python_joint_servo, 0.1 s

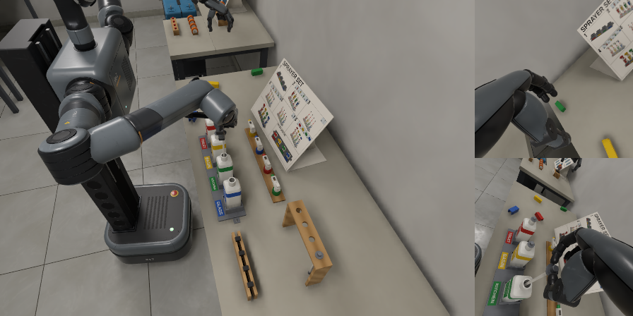R joints 93 99 -86 130 127 -50 -35, 459 -185 1043, 0 0 -100, 26 97 0, 8, tips 18 28 108, 25 61 110, 6 44 63, -14 43 57. L joints 70 128 -74 125 101 -44 18, 473 472 1082, 0 0 -100, -100 0 0, 68, tips 17 -4 124, 27 -89 125, 6 -89 125, -13 -41 66. Torso joints 645. Base. Camera 450 -871 1720, 5 64 -76, 100 -8 0
right.servo_j([1.617, 1.727, -1.496, 2.275, 2.210, -0.873, -0.616])
right.gripper.move(0.008)
right.move_thumb(0.018, 0.028, 0.108)
right.move_index(0.025, 0.061, 0.110)
right.move_middle(0.006, 0.044, 0.063)
right.move_ring(-0.014, 0.043, 0.057)
left.servo_j([1.221, 2.241, -1.292, 2.189, 1.756, -0.765, 0.308])
left.gripper.move(0.068)
left.move_thumb(0.017, -0.004, 0.124)
left.move_index(0.027, -0.089, 0.125)
left.move_middle(0.006, -0.089, 0.125)
left.move_ring(-0.013, -0.041, 0.066)
torso.move(0.645)
base.move(0.000, 0.000, 0.000)

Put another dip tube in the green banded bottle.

right.servo_j([1.608, 1.703, -1.600, 2.291, 2.147, -0.779, -0.636])
right.gripper.move(0.000)
right.move_thumb(0.018, 0.034, 0.106)
right.move_index(0.025, 0.054, 0.106)
right.move_middle(0.006, 0.045, 0.063)
right.move_ring(-0.013, 0.043, 0.057)
left.servo_j([1.221, 2.241, -1.292, 2.189, 1.757, -0.765, 0.307])
left.move_index(0.028, -0.089, 0.125)
